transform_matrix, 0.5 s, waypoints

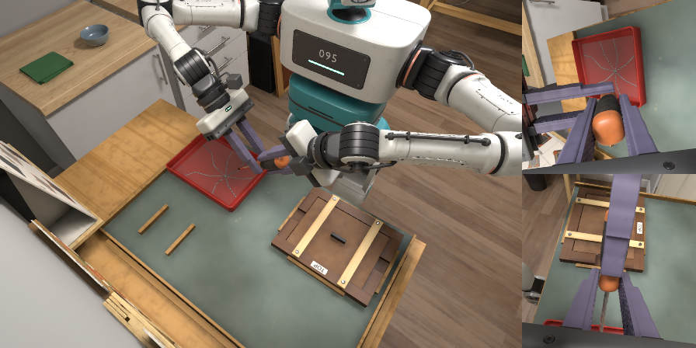R 420 -3 180, 0 66 -75, 100 0 0, 27. L 420 20 199, 0 -71 -71, -1 71 -71, 29. Base. Camera 800 295 798, -46 -37 -81, -59 80 -2
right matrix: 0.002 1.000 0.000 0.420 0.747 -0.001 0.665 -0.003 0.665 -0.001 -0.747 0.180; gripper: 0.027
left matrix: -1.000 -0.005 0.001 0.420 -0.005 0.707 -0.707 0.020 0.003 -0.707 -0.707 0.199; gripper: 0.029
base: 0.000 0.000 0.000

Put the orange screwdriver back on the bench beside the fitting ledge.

right matrix: 0.001 1.000 0.001 0.419 0.745 -0.001 0.667 -0.003 0.667 0.000 -0.745 0.180; gripper: 0.000
left matrix: -1.000 -0.004 0.005 0.421 -0.007 0.707 -0.707 0.020 -0.001 -0.707 -0.707 0.199; gripper: 0.056
